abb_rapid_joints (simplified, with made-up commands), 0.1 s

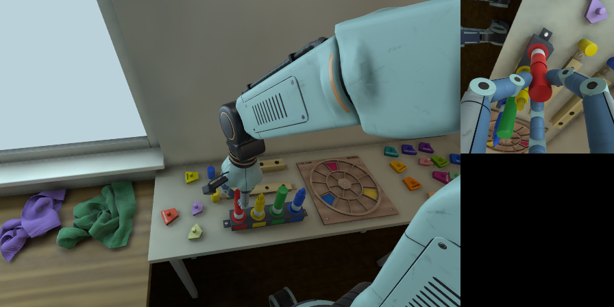R joints -1 -6 131 0 45 20, 304 5 162, 1 0 -100, 94 -33 1, 20, tips 0 -15 146, 17 10 146, -17 10 146. Torso joints 234. Base. Camera 44 173 661, 59 -32 -74, -47 -88 0
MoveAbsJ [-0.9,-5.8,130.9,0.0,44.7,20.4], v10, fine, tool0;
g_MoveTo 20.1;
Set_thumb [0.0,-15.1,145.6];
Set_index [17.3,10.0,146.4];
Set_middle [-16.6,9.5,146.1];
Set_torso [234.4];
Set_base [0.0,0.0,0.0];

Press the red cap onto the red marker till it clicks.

MoveAbsJ [-0.9,-5.3,131.2,0.0,43.7,20.4], v30, fine, tool0;
g_MoveTo 5.1;
Set_thumb [0.0,-1.1,138.6];
Set_index [-5.6,-2.2,132.5];
Set_middle [5.1,-0.1,134.1];
Set_base [-0.1,0.1,0.0];
